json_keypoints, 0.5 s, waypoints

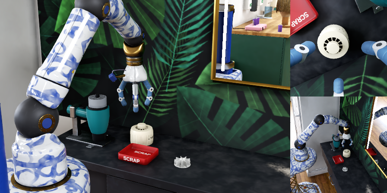R 551 -57 997, 1 -1 -100, 91 42 1, 78, tips 0 -47 146, 40 23 147, -41 23 147. Base. Camera -781 -666 1481, 88 38 -30, 39 -92 0
{"arm": {"points": [549.2, -55.8, 1116.7, 506.6, -78.1, 996.3, 595.2, -36.5, 997.0], "thumb": [0.0, -47.2, 146.4], "index": [40.4, 23.5, 146.7], "middle": [-40.5, 23.4, 146.7]}, "base": [0.0, 0.0, 0.000]}

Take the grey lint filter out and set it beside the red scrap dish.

{"arm": {"points": [510.3, 38.4, 1190.4, 461.8, 38.0, 1070.2, 559.9, 36.4, 1070.7], "thumb": [0.0, -47.5, 146.4], "index": [41.4, 23.3, 146.7], "middle": [-41.5, 23.4, 146.7]}, "base": [0.1, 0.1, 0.000]}
